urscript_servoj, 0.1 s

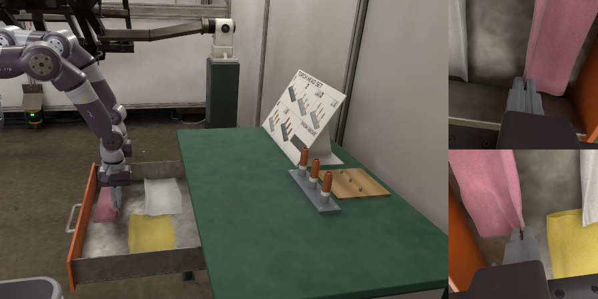R joints -10 59 18 76 0 27 -79, 502 -109 769, -1 0 -100, 100 -1 -1, 2. L joints -12 59 20 75 0 27 -78, 503 96 770, 0 0 -100, -100 0 0, 2. Torso joints 717. Base. Camera 608 -1143 1414, 20 89 -41, 98 -21 4
servoj([-0.1800, 1.0367, 0.3182, 1.3296, 0.0030, 0.4688, -1.3856]) # right
rq_move(248) # right
servoj([-0.2082, 1.0211, 0.3527, 1.3008, -0.0026, 0.4678, -1.3640]) # left
rq_move(249) # left
set_torso([0.717])
set_base([0.000, 0.000, 0.0000])

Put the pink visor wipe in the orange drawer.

servoj([-0.1740, 1.1128, 0.2913, 1.2476, 0.0016, 0.4983, -1.3906]) # right
rq_move(249) # right
servoj([-0.2016, 1.0998, 0.3230, 1.2169, -0.0036, 0.4987, -1.3690]) # left
rq_move(251) # left
